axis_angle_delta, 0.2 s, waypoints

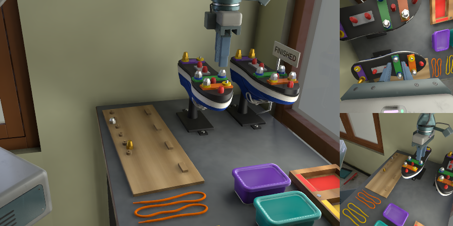R 645 -201 981, 1 -1 -100, -76 -65 0, 27. Base. Camera -107 -527 1229, 76 47 -44, 54 -84 3

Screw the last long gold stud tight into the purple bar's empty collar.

position: -2.6 1.9 0.8; rotation: 0.01 0.03 1.00 8.5; gripper: 2.3
base: 0.0 0.0 0.0
